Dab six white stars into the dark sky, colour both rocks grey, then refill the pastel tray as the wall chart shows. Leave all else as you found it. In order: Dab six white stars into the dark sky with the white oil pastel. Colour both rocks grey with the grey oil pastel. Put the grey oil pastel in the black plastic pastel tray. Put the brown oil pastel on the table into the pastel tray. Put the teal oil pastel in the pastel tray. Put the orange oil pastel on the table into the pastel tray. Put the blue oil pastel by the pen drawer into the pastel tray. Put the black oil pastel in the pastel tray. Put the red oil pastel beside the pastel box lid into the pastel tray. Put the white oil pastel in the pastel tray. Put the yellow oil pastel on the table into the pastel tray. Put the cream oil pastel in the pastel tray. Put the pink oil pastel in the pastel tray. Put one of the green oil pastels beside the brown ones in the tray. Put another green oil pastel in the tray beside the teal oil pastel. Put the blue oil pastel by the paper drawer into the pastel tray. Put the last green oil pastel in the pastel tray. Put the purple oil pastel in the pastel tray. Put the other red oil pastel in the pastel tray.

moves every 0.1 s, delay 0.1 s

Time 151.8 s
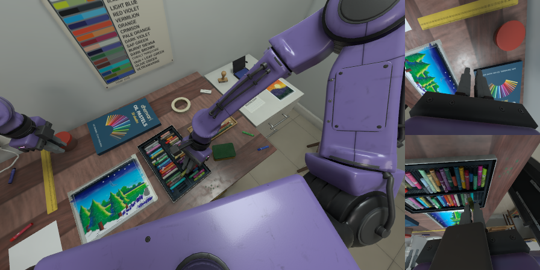C561 R485639291468588466573500432009e557527314 L372627307500600500486500599014e366566223 E483561

hold
R496502491496503496500
R490504481492506492500
R484508469487509488500
R481511464485511486500
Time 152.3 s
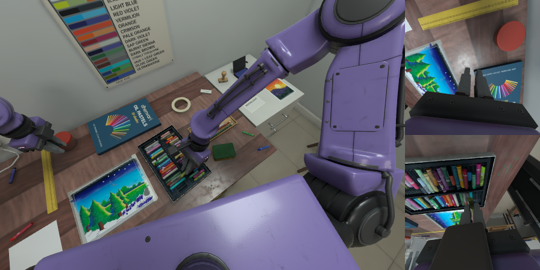C561 R484639290469588465572498431009e554527314 L372626306500600500486500599014e366566223 E483561

R483514468487509488500
R489514478491507492500
R494510489
R498506495498502499500
hold
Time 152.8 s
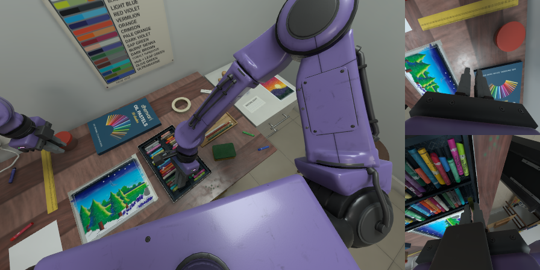C561 R478644278478586453561475425009e542532316 L372627306500600500486500599014e366566223 E483561

hold
hold
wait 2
R501506501
R501513501
R501518501
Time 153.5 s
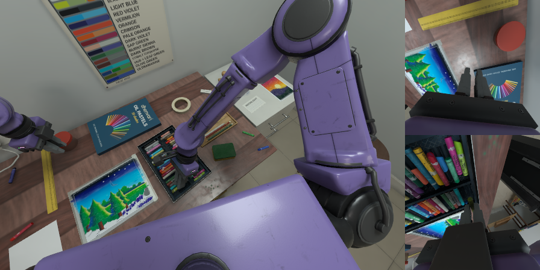C561 R478645278478585453561475425009e541532316 L372627306500600500486500599014e366566223 E483561

R501519501
R500517501
R500515501500500500500
R500510500
hold
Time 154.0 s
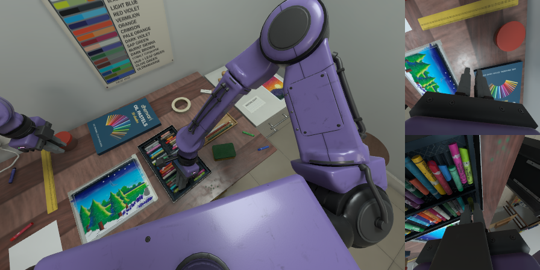C561 R478652278478585453561474425009e538537318 L372627306500600500486500599014e366566223 E483561

hold
hold
hold
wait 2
R500500500500500500508
hold
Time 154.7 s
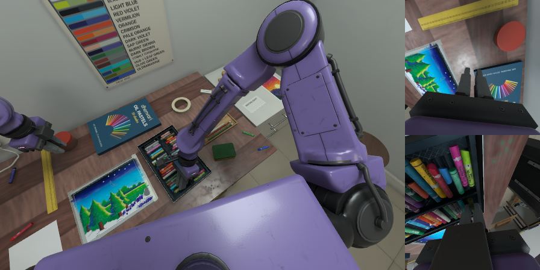C561 R478653278478585453561474425009e537538319 L372627306500600500486500599014e366566223 E483561

hold
hold
hold
hold
R500489500501500501500
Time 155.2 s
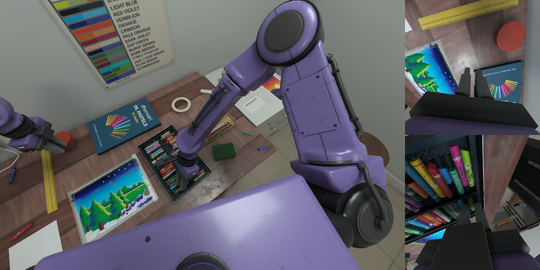C561 R478653278478585453561474425017e537538319 L372627306500600500486500599014e366566223 E483561

R503477503503500502500
R517467513508501503500e529463484
R534465525512503502540e542454477
R553474537514505499540e549456475
R565485545513506496540
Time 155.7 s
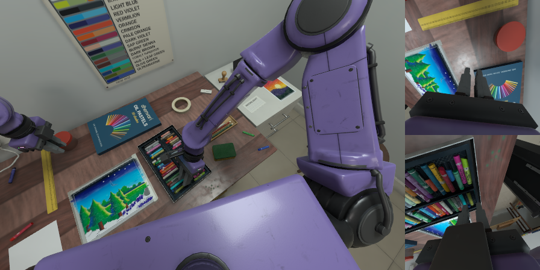C561 R484644283475589461560483422034e544529315 L372627307500600500486500599014e366566223 E483561

R572495548512506493512
R575500549511506492500
R577501547511507491500
R580501544511508490500e532482474
R583501540510508489500e527483473
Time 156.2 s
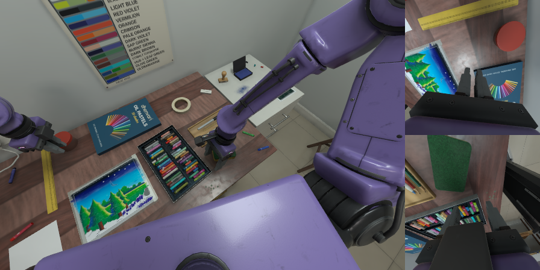C561 R509642300479595476553491416062e562517305 L372627306500600500486500599014e366566223 E483561

R585501537510508489500e523485474
R587501532510508488500e517485474
R587501528510508488500
R582501522509507489500
R574500516508507490500
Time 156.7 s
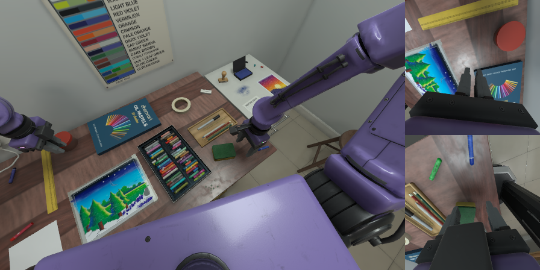C561 R541642314490599491542496409062e573512295 L372627306500600500486500599014e366566223 E483561

R558500511506505492500
R542500507504504493500
R525500504
hold
hold
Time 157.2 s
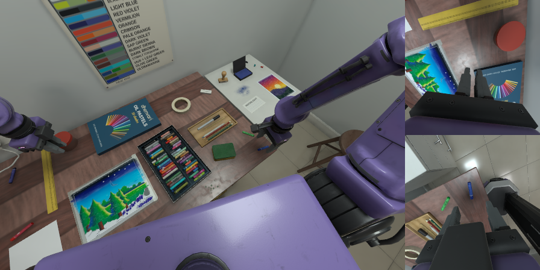C561 R564642319499600499535500406062e575509290 L372627306500600500486500599014e366566223 E483561

hold
hold
hold
hold
R504511502501501500465
R509523505501502500500
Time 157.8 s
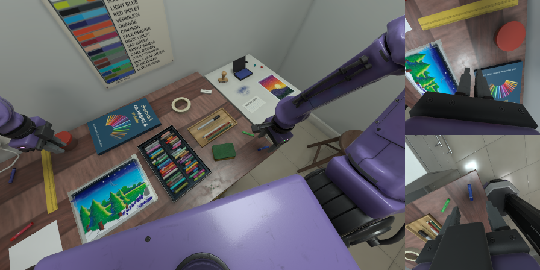C561 R564642319500600499535499406059e574509290 L372627306500600500486500599014e366566223 E483561

R512536506500503500500
R512541506500503500500
R508537504
R504529502
R501517500
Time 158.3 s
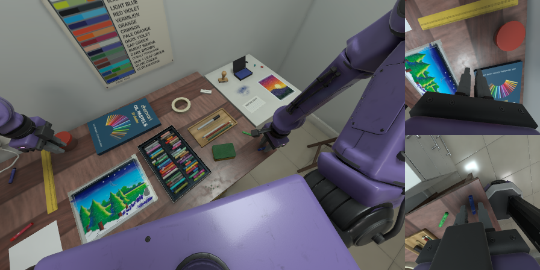C561 R568656321500600499532499405027e572517303 L372627306500600500486500599014e366566222 E483561

R500508500501500500480
hold
hold
hold
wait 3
Re506501499
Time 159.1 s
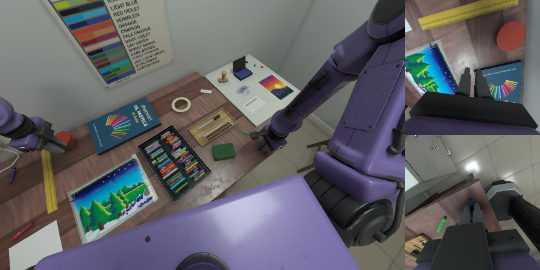C561 R568659321500600500532500405009e570521307 L372627306500600500486500599014e366566223 E483561

hold
Re511501497
R500493500
R500481500
R491465500499499500500
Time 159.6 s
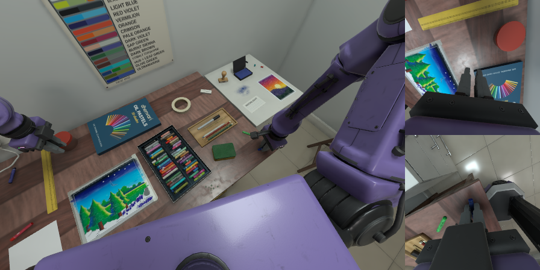C561 R568658321500600500532500405009e573521306 L372627306500600500486500599014e366566223 E483561

R475452500498497499500
R454455498496495499500e502477468
R434468496495493498500e480486490
R421484489494492498500e463495509
R416495480493491497500e450500517
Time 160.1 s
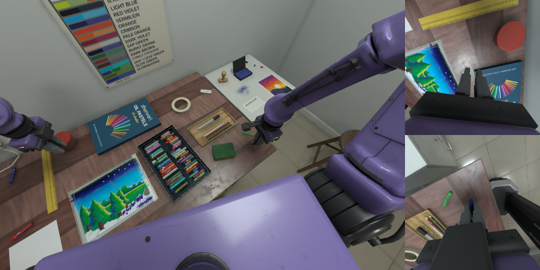C561 R554643321501600497537497407009e576512294 L372626307500600500486500599014e366566223 E483561

R416499469493491498500e445502515
R418500459493491498500e444504511
R421500452493491498500e444505506
R423500447493491498500e445507503
R425501445493491498500e445509500
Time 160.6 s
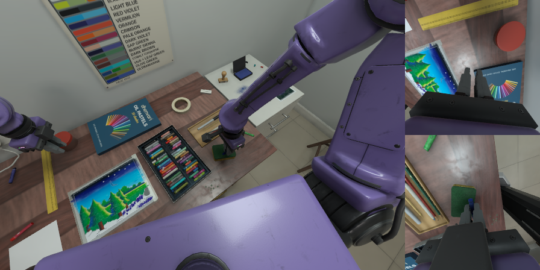C561 R525642310507599490546488412009e554512299 L372627306500600500486500599014e366566223 E483561

R426500443493491498500e446511498
R427501443494491498500e446514496
R428501442494491498500e446518494
R433507446494492498500e446523494
R442516452494494498500e450530501
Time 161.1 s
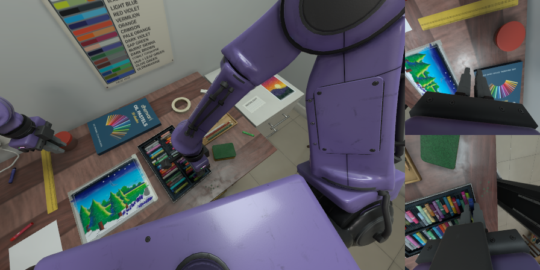C561 R497642289513598484556480420009e532516297 L372627306500600500486500599014e366566223 E483561

R458524465495496499500e460535509
R475528478e472533513
R489527490e482526512
R496524495499499501500e488521510
R499517498e493514507
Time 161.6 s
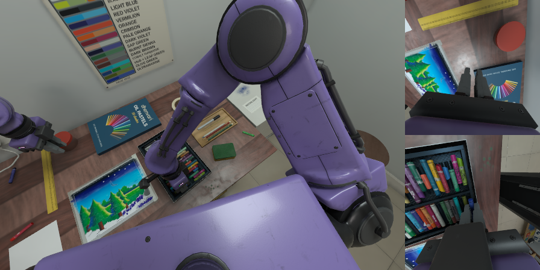C561 R481650277516597480560474424009e517527299 L372627306500600500486500599014e366566223 E483561

Re496509504
hold
hold
hold
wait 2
R500500500500500500508
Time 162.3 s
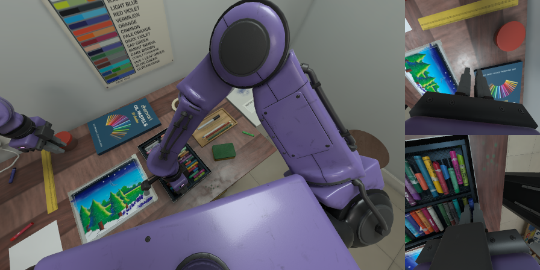C561 R480654276516597479561474425009e515531301 L372627306500600500486500599014e366566223 E483561

hold
hold
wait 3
R500488501502500501500
R502476504504502503500
R512466519507507505500e531465490
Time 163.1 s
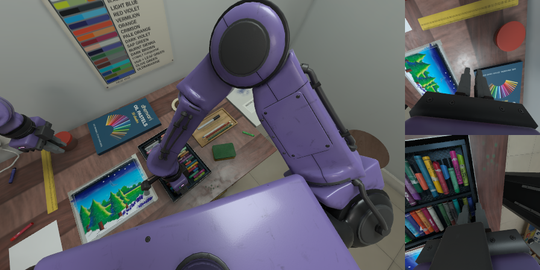C561 R480654276516597479561474425017e516531301 L372627306500600500486500599014e366566223 E483561

R525465537509514506540e543459488
R537474554509520505540e545463489
R546485565507525504530e544472494
R552494569505527502500e542483503
R556498569504528502500e543490509
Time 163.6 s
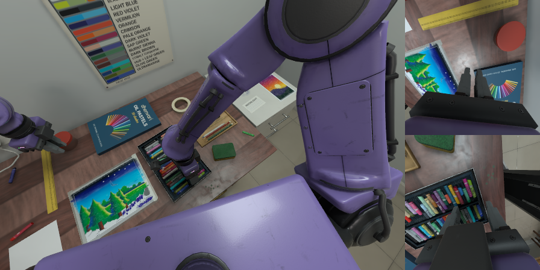C561 R490643290506599488547487413061e530516297 L372626307500600500486500599014e366566223 E483561

R562500566504528501500e544493510
R566501562505529500500e543495508
R570501559505529500500
R573500556505529499500
R575500553505529499500
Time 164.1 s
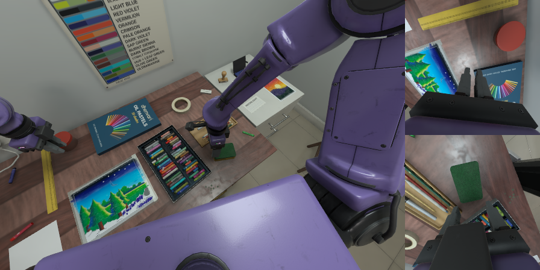C561 R513642316500600492510492401061e548513300 L372627306500600500486500599014e366566223 E483561

R576500550504529498500e538501502
R573501545504527498500e535503502
R567501538504524498500e531504502
R553501529503519498500e522504501
R538500521502514498500
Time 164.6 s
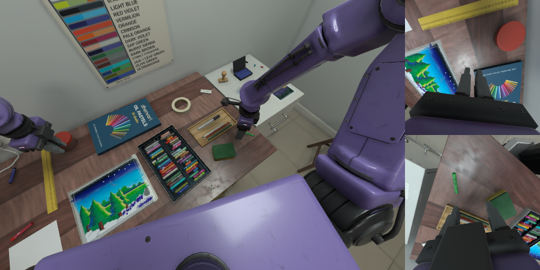C561 R539642334498600497476497403061e564514301 L372627306500600500486500599014e366566223 E483561

R522500513
R511500506
R504500502501501499500
hold
hold
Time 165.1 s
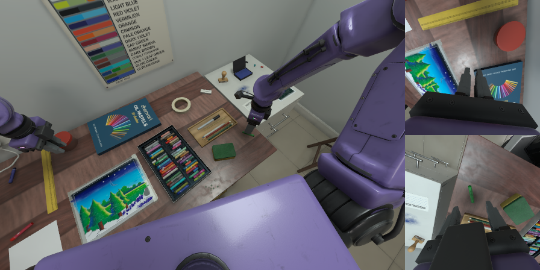C561 R551642340499600500461499408061e568515301 L372627306500600500486500599014e366566223 E483561

hold
hold
R503511499500500500465
R506523498
R508536497500501500500
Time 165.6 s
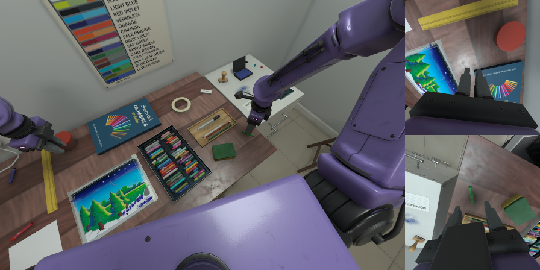C561 R551643340500600500461500408054e568515301 L372627306500600500486500599014e366566223 E483561

R508542497
R505538498
R503529499
R501517499
R500508499500500500481
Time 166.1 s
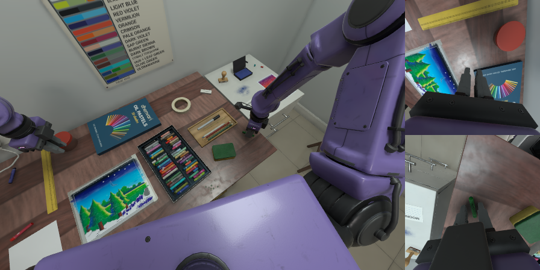C561 R554658339500600500460500408026e564523311 L372627306500600500486500599014e366566222 E483561

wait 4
R500500500500500500497
hold
hold
R500487500e507491491
R499474500500498500500e511482482
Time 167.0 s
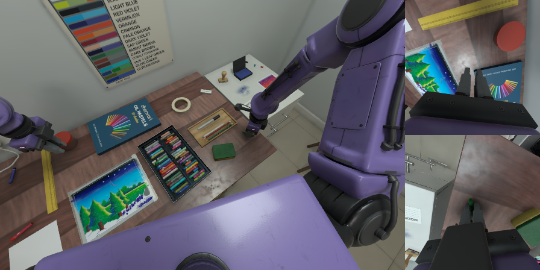C561 R554659339500600500460500408009e564525312 L372627306500600500486500599014e366566223 E483561

R491457497500488500500e514471470
R482450492500476500500e514469465
R470459489500462500500e509476472
R462475486500452500500e504488485
R457490485500445500500e499498498
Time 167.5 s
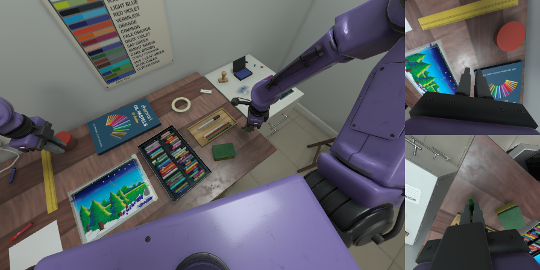C561 R549645338500600500479500402009e568516302 L372627307500600500486500599014e366566223 E483561

R455498484500443500500e497503505
R455500483500442500500e496506508
R455500483500442500500e496508510
R456500482500442500500
R456500482499443500500
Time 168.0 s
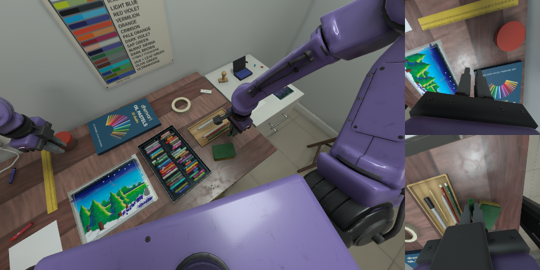C561 R530642331500600500559500420009e566516303 L372627306500600500486500599014e366566223 E483561

R458500480499443500500e495512513
R459500479499443501500e495513514
R460500477500442501500e495514514
R461499475500442501500e492513514
R462499473500442501500e490514514
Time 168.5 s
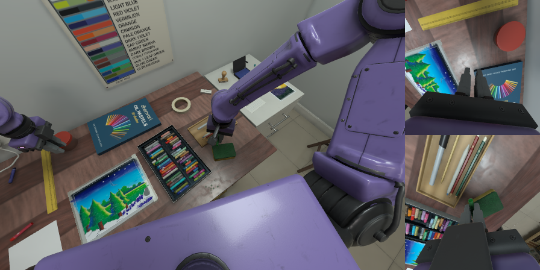C561 R514642323500600500599500486009e564520308 L372626306500600500486500599014e366566223 E483561

R464499471500443500500e488514514
R466500469500443500500
R467500468500443500500
R468500466500442500500e482515512
R469500465499442500500e481516512
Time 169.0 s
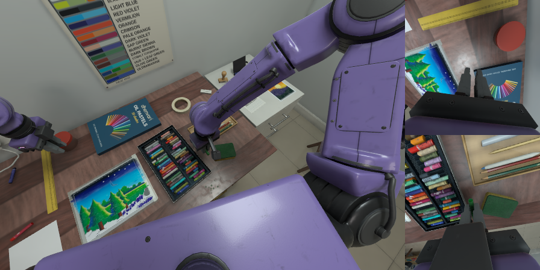C561 R500642311500600500580499561009e558526313 L372627306500600500486500599014e366566223 E483561

R470500463499442501500e480517511
R472500462499443501500e477517509
R472500461500443501500e475517508
R473500460500443500500e472518507
R472500460500442500500e470519506
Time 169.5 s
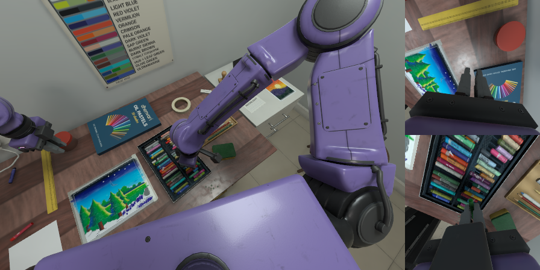C561 R488642297500600500513500599009e549532317 L372627306500600500486500599014e366566223 E483561

R473502461500443500500e469521505
R476512465500449500500
R480522470499457500500
R487529480499472501500
R493529489499484501500
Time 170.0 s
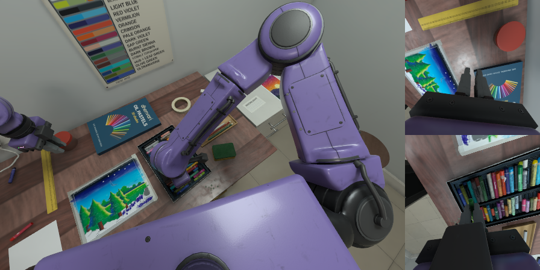C561 R479646283501600500445500583009e537540319 L372626307500600500486500599014e366566223 E483561

R498526496500494501500
R500521499e491515503
R500513500
R500507500
hold
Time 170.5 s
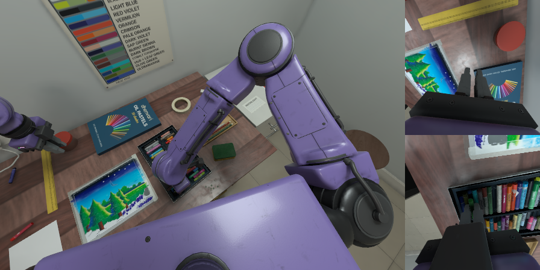C561 R477655281500600500437500578009e530548320 L372627307500600500486500599014e366566223 E483561

hold
hold
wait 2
R500500500500500500505
hold
hold
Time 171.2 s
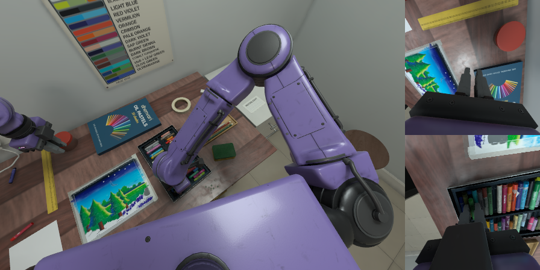C561 R478656281500600500438500578013e530548320 L372627306500600500486500599014e366566223 E483561

hold
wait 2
R500487500 L489502497500492500540
R502475503 L477505493500483500540
R511460517e535476502 L457510487500468500534
R522455533500500500540e556476505 L442514482500457500500
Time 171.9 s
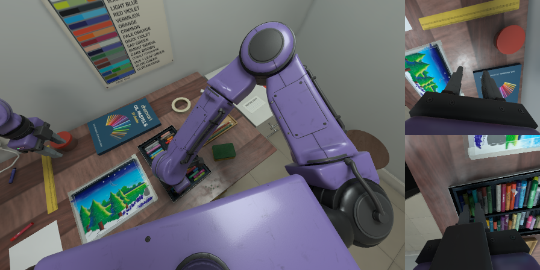C561 R478653281500600500438500578014e531546320 L369627306500600500479500598055e366567222 E483561

R535460551500500500540e575481507 L430516479500448500500
R544471563500500500540e584491506 L426517478500444500500
R552480569500500499539e588500502 L423517477500442500500
R557485569e588506495 L422518476500442500500
R561485567500500499500e586509487 L422518476500441501500
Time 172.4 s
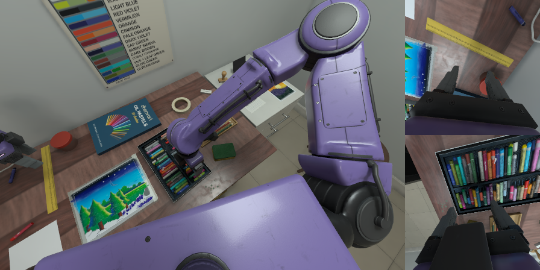C561 R490638300499600500438499578094e558540322 L344633298501600500423500564063e366569218 E483561

R563486566e582513481 L423517477500442501500
R564486565e576516476 L428516478500446501500
R566487564 L435514481500452501500
R567486563 L449511485500462501500
R567486561 L464507490500473501500
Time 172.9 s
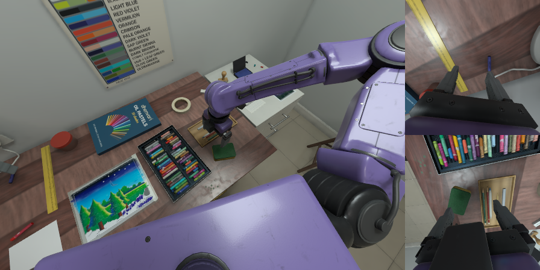C561 R514633326499600500438499578094e591545315 L315640290501600500400501493063e366569226 E483561

R563487557e539519475 L479504495500484501500
R557489550e529517480
R545492540e520514486
R532494529 L499500500
R519497517
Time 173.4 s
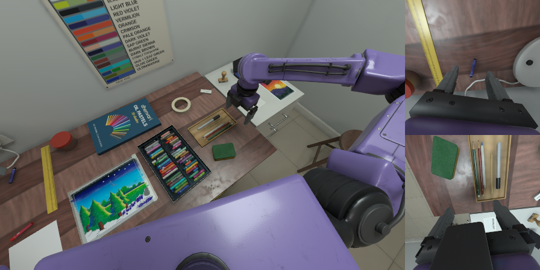C561 R537627347499600500438499578094e607552305 L305642287501600500405501469063e367570233 E483561

hold
hold
hold
hold
hold
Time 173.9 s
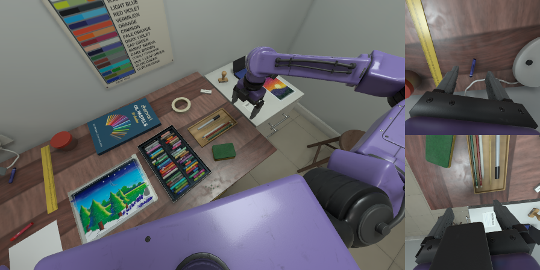C561 R542627351500600500438500578094e609553304 L305642287500600500405500469063e367570233 E483561

hold
L498511505500501500464
L495523509
L494536512
L494541512
L496538508
L498529504
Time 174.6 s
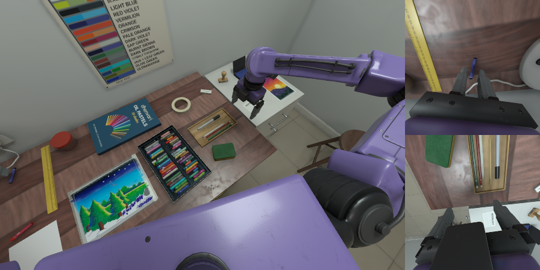C561 R542627351500600500438500578094e609553304 L303651290501600500405501470027e369575242 E483561

L499518501
L500508501500500501481
hold
hold
hold
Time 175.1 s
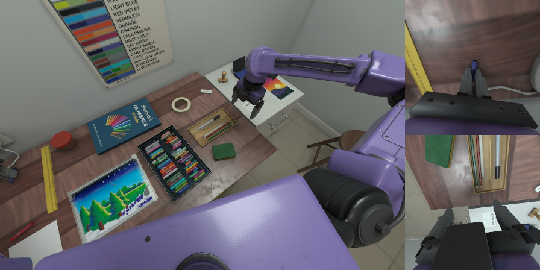C561 R542627351500600500438500578094e609553304 L303658291500600500405500470009e372582248 E483561

L500500500500500500497
hold
hold
L500500500
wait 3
L501488499
L503475498500502500500
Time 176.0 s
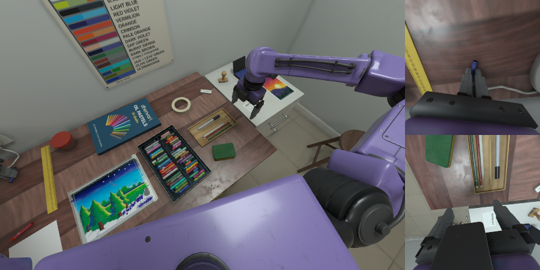C561 R542627351500600500438500578094e609553304 L303659291500600500405500470009e372582248 E483561

L514460498500510500500
L527452499500520500500e483465444
L546459503500533500500
L560473505500545500500
L571487507500553500500
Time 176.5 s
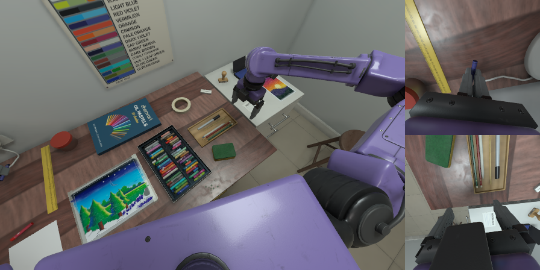C561 R542627351500600500438500578094e609553304 L309645291500600500401500486009e367571233 E483561

L576496507500557499500
L579499507500559499500
L579500507500559499500
L580500507499559499500
L579500507499559499500
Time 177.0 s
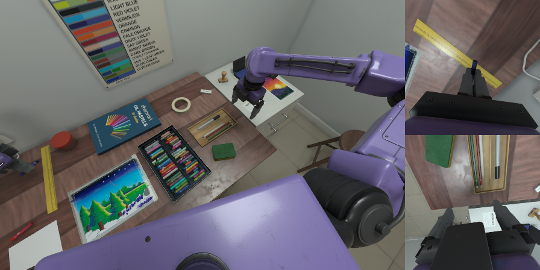C561 R542627351500600500438500578094e609553304 L335642293499600500414499550009e366570216 E483561

L579500507499559499500
L579500507499559499500
L579501506499559499500
L579501506500560500500
L579501505500560499500e498498518
